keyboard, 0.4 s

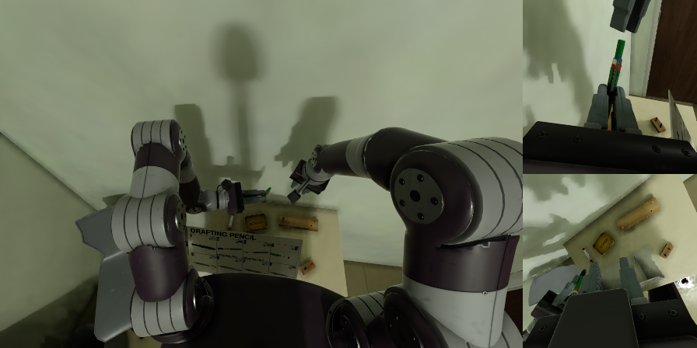R 125 547 393, -11 94 34, 85 26 -46, 30. L 1 612 400, 95 22 24, 18 27 -95, 12. Base. Camera 974, 0 78 63, 100 0 0

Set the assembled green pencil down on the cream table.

R> d106 f27 w8 k1 e2 l6 L> a1 f41 w39 i5 q10 j15 x12
